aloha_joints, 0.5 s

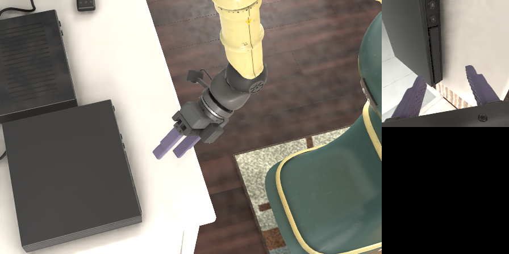R joints 17 63 5 128 156 55 78, 546 -25 77, 70 22 -68, -65 -21 -73, 60. Torso joints 774. Camera 687 421 1096, -17 -42 -89, -96 28 5
[0.292, 1.105, 0.081, 2.240, 2.720, 0.962, 1.364, 0.55, 0.774]

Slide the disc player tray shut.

[0.310, 1.006, 0.073, 2.419, 2.720, 1.036, 1.332, 1.00, 0.774]
